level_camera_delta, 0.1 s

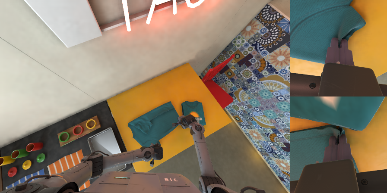R 298 952 74, 0 100 0, 45 0 -90, 4. L 76 952 -121, 0 100 0, 85 0 -52, 4. Base. Camera 1767, 0 95 31, 100 0 0

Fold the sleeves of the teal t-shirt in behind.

R499501500500500500499 L499501500500500500499 B500500500
